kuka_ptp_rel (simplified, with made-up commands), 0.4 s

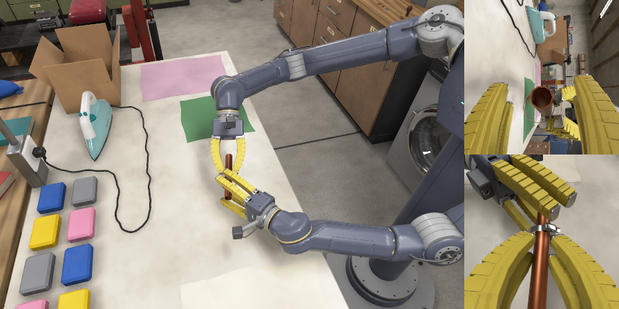R joints 46 49 -37 87 -108 75 -63, 696 -304 997, 39 67 -63, 87 -50 0, 18. L joints 45 -11 -33 54 -103 47 8, 729 -274 986, 31 -95 -8, 6 -6 100, 79. Camera 964 216 1698, -33 -60 -73, -87 50 -3

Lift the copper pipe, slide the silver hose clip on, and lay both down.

R: PTP_REL {A1 -0.87, A2 -0.31, A3 -0.06, A4 -0.48, A5 0.14, A6 -0.85, A7 -0.60}
R: GRIP(10.0)
L: PTP_REL {A1 -2.80, A2 4.97, A3 -1.31, A4 8.94, A5 -2.05, A6 0.84, A7 5.68}
L: GRIP(78.1)
